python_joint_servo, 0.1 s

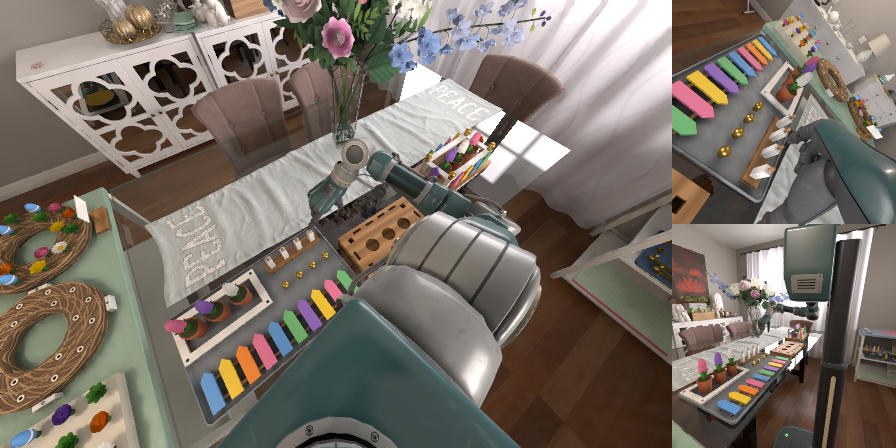R joints -14 50 11 113 84 -82 -74, 366 -285 180, 13 -2 -99, 12 99 0, 70, tips 15 -11 123, 16 104 124, 6 44 74, -10 40 66, -21 39 60. Torso joints 811. Base. Head -46 60. Camera 96 -54 755, 35 -35 -87, -72 -69 0
arm.servo_j([-0.239, 0.865, 0.198, 1.976, 1.474, -1.425, -1.300])
arm.gripper.move(0.070)
arm.move_thumb(0.015, -0.011, 0.123)
arm.move_index(0.016, 0.104, 0.124)
arm.move_middle(0.006, 0.044, 0.074)
arm.move_ring(-0.010, 0.040, 0.066)
arm.move_little(-0.021, 0.039, 0.060)
torso.move(0.811)
base.move(0.000, 0.000, 0.000)
head.move(-0.803, 1.051)

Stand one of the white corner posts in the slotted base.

arm.servo_j([-0.148, 0.821, 0.068, 1.924, 1.401, -1.385, -1.292])
arm.gripper.move(0.053)
arm.move_thumb(0.015, 0.003, 0.124)
arm.move_index(0.016, 0.091, 0.125)
arm.move_middle(0.006, 0.043, 0.075)
arm.move_ring(-0.010, 0.040, 0.067)
arm.move_little(-0.021, 0.039, 0.061)
